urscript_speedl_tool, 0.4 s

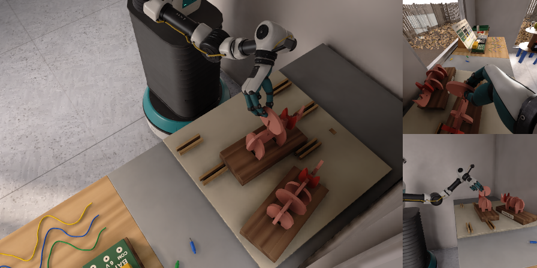R 168 787 554, 35 74 -57, -83 -3 -55, 4, tips 15 37 124, 23 56 125, 6 56 125, -10 41 58, -19 35 59. Base. Camera 1008, -3 85 52, 100 3 0

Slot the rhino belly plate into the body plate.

speedl(in_tool([-0.017, 0.000, 0.023, 0.00, 0.03, 0.00]), a=5)
rq_move(255)
set_thumb([0.000, 0.000, 0.000])
set_index([0.000, 0.000, 0.000])
set_middle([0.000, 0.000, 0.000])
set_ring([0.000, 0.000, 0.000])
set_little([0.000, 0.000, 0.000])
set_base([0.000, 0.000, 0.000])
